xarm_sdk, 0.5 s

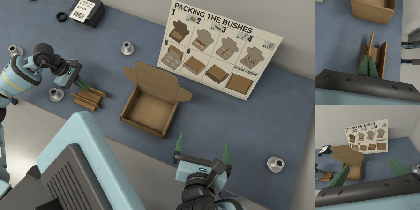R 465 -269 338, 85 15 -51, 17 -99 -1, 110. L 564 229 62, 0 -58 -81, -100 0 -1, 2. Base. Camera 298 -209 990, 31 14 -94, 40 -92 0
right.set_servo_cartesian([465.2, -268.5, 338.5, -179.0, -59.5, 8.7])
right.set_gripper_position(850)
left.set_servo_cartesian([564.0, 229.2, 61.6, -179.5, -35.5, -90.4])
left.set_gripper_position(18)
base.move(0.0, 0.0, 0.0)

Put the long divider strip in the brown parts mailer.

right.set_servo_cartesian([464.8, -269.1, 338.3, -179.0, -59.5, 8.7])
left.set_servo_cartesian([566.6, 157.6, 122.3, -179.6, -35.5, -90.4])
left.set_gripper_position(0)
base.move(0.0, 0.2, 0.0)
